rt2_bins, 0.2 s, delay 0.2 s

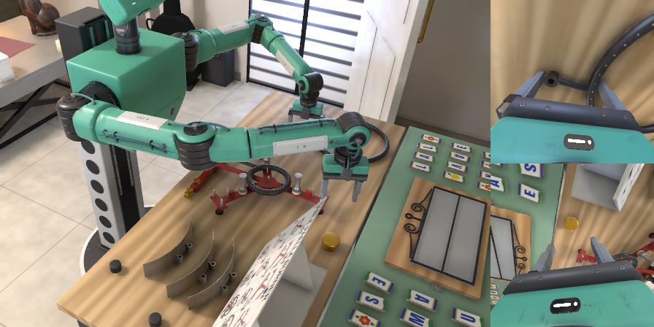R 788 -65 204, 1 -2 -100, -90 -43 0, 72. L 498 453 15, 0 0 -100, 99 17 0, 110. Base. Camera 968 -973 1006, -36 70 -62, 88 48 3

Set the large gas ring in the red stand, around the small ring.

0 128 128 128 128 128 128 88 128 128 128 128 128 128 93 128 128 128
